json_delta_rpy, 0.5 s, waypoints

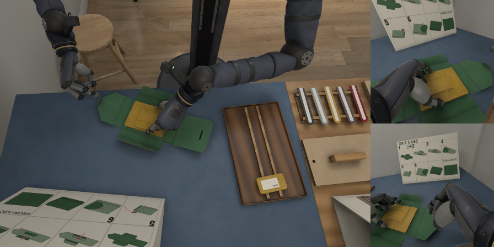R 504 -239 897, 17 70 -69, 99 -12 13, 0, tips 21 44 80, 17 47 124, 6 43 74, -10 40 66, -23 39 60. L 508 -61 822, -4 -58 -82, -100 6 0, 58, tips 15 3 124, 15 -96 126, 6 -44 70, -10 -40 61, -22 -40 55. Base. Camera 751 107 1501, -35 -9 -93, -26 96 1

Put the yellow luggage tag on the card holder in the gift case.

{"right": {"thumb": {"thumb_x": 0.0, "thumb_y": 0.1, "thumb_z": 0.1}, "index": {"index_x": -0.3, "index_y": 0.7, "index_z": 0.5}, "middle": {"middle_x": -0.1, "middle_y": -0.3, "middle_z": 0.0}, "ring": {"ring_x": 0.0, "ring_y": 0.1, "ring_z": -0.5}, "little": {"little_x": 0.1, "little_y": 0.0, "little_z": -0.1}}, "left": {"position": {"x": 0.2, "y": -0.2, "z": 15.9}, "grip": 0.58, "thumb": {"thumb_x": -0.3, "thumb_y": -2.1, "thumb_z": 0.5}, "index": {"index_x": -0.1, "index_y": 1.8, "index_z": -0.1}, "middle": {"middle_x": 0.0, "middle_y": 0.4, "middle_z": 4.0}, "ring": {"ring_x": -0.1, "ring_y": -0.9, "ring_z": 4.8}, "little": {"little_x": 0.0, "little_y": 0.0, "little_z": 3.0}}}
